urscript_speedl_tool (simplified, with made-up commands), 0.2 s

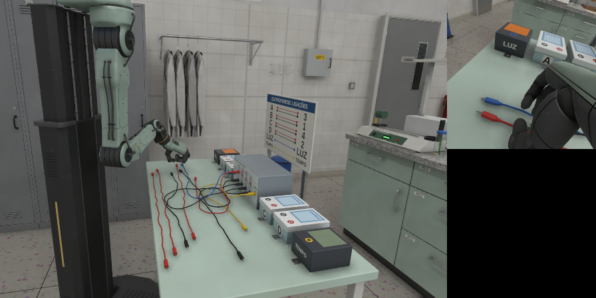R -232 485 1549, -7 93 35, 98 0 20, 9, tips 22 36 129, 23 77 130, 8 53 90, -13 48 80. Base. Camera 528, 1 25 97, 100 -3 0

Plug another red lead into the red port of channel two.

speedl(in_tool([-0.002, -0.009, 0.013, 0.00, -0.02, -0.04]), a=5)
rq_move(235)
set_thumb([0.000, 0.000, 0.000])
set_index([0.000, 0.000, 0.000])
set_middle([0.000, 0.000, 0.000])
set_ring([0.000, 0.000, 0.000])
set_base([0.000, 0.000, 0.00])
